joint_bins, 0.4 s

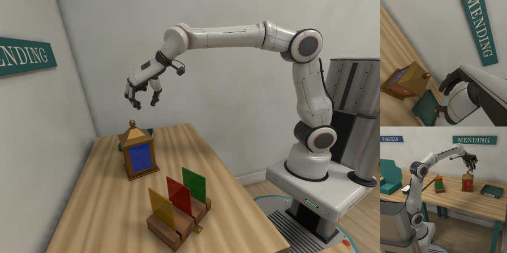R joints 32 14 76 -24 53 -38, 633 -402 277, -6 -44 -90, 98 -21 4, 39, tips 21 36 176, 34 97 178, 9 97 178, -14 57 94, -30 55 85. Torso joints 347. Camera 804 326 473, -42 -81 -40, -88 48 -5

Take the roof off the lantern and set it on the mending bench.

112 147 99 134 143 94 74 128 128 128 128 128 128 128 128 128 128 128 128 128 128 128 128
